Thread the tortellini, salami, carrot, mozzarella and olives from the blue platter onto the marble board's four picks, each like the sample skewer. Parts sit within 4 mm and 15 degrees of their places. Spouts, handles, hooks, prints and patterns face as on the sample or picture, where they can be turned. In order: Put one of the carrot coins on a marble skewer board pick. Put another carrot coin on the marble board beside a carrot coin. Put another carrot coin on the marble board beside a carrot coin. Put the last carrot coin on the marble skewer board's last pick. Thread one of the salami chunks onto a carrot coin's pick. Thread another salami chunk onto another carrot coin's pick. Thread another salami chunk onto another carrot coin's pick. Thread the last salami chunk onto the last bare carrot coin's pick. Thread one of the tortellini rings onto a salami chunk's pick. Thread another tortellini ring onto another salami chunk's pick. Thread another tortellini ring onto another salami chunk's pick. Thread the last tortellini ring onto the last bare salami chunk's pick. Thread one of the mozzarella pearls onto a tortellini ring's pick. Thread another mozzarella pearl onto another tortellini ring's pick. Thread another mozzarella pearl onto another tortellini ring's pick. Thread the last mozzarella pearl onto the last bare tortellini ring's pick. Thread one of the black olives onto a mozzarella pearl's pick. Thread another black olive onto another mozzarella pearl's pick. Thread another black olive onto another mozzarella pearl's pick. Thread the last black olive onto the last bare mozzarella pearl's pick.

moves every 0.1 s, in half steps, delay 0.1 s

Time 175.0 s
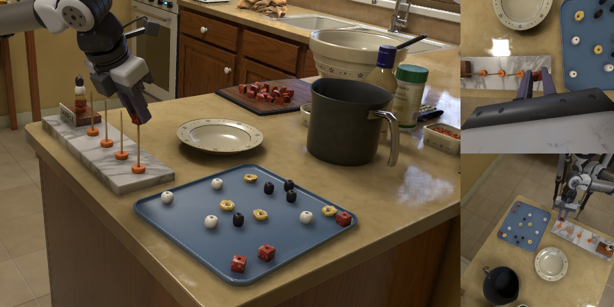C525 R461588469531588536576500435018e362565477

R502556501
R500558500
R500556500
R500556500
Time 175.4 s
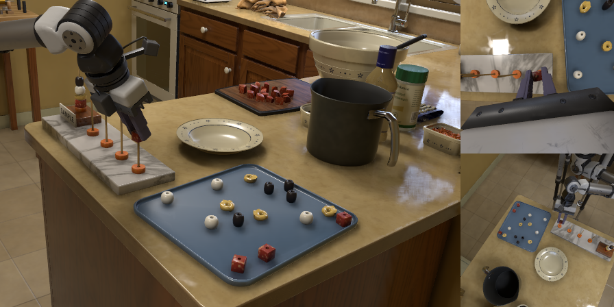C525 R461598469531588536576500435018e361569478

R500558500
R502554501
R502540501
R500526500499502502511
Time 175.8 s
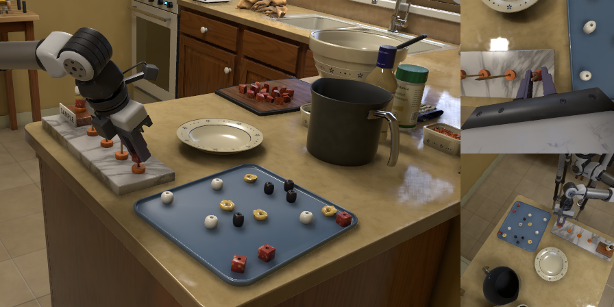C525 R461607469531588536576500435018e359575478

R500510500
R500502500499500502500
hold
hold
